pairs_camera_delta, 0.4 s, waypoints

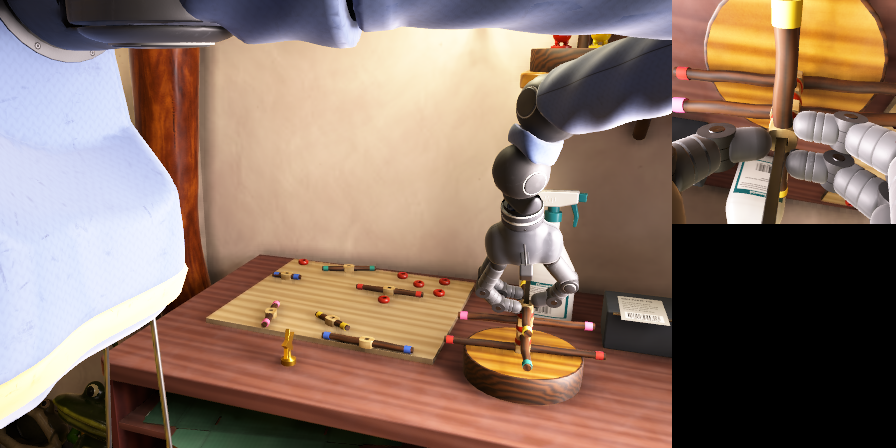R 309 130 1008, 21 77 60, -95 1 31, 12, tips 0 -20 159, 15 16 160, -15 12 159. Base. Camera 524, 0 -96 -27

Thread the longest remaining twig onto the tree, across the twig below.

position x=-1 y=+1 z=+1 grip=+9 thumb thumb_x=+0 thumb_y=-5 thumb_z=+0 index index_x=+0 index_y=+5 index_z=+0 middle middle_x=+0 middle_y=+6 middle_z=+1 | base forward=+0 left=+0 turn_left=+0.1
